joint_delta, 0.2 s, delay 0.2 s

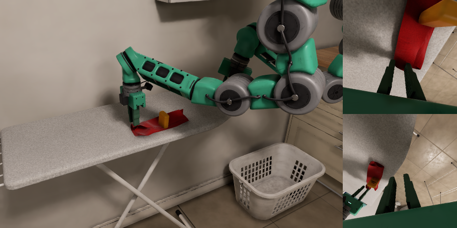R joints -49 -24 37 113 130 135 56, 276 79 994, 22 26 -94, -81 -49 -33, 20. L joints 15 -20 79 42 44 -125 108, 463 357 912, 0 0 -100, -98 19 0, 24. Torso joints 343. Base. Camera -310 908 1453, 64 -61 -47, -69 -72 0

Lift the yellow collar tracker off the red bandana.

L510467490526483528473500 B500500500
